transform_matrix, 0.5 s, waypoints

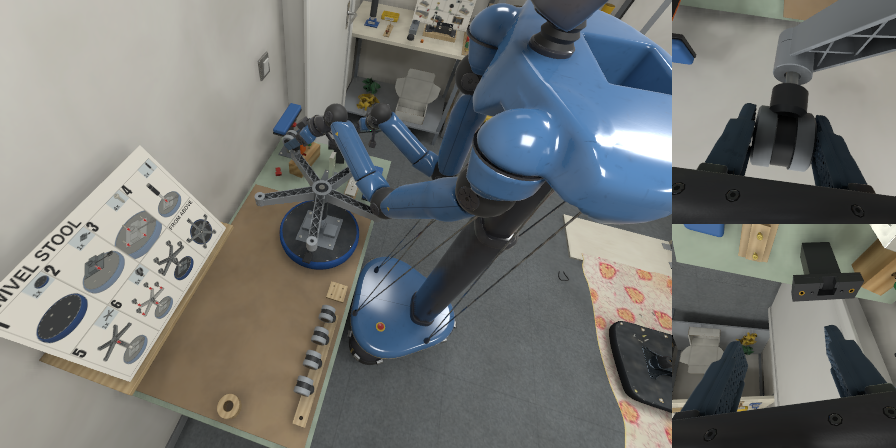R 366 -430 262, 23 -52 -82, 91 41 0, 72. L 607 -173 362, 70 -11 -71, 15 99 0, 51. Base. Camera 310 678 1129, 7 -57 -82, -97 -22 7
right matrix: -0.336 0.913 0.232 0.366 0.749 0.408 -0.522 -0.430 -0.571 -0.002 -0.821 0.262; gripper: 0.072
left matrix: -0.697 0.153 0.700 0.607 0.111 0.988 -0.105 -0.173 -0.708 0.004 -0.706 0.362; gripper: 0.051
base: 0.000 0.000 0.000

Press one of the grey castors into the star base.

right matrix: -0.336 0.913 0.231 0.366 0.749 0.408 -0.522 -0.430 -0.571 -0.002 -0.821 0.262
left matrix: -0.698 0.152 0.699 0.607 0.109 0.988 -0.106 -0.173 -0.707 0.003 -0.707 0.347; gripper: 0.041
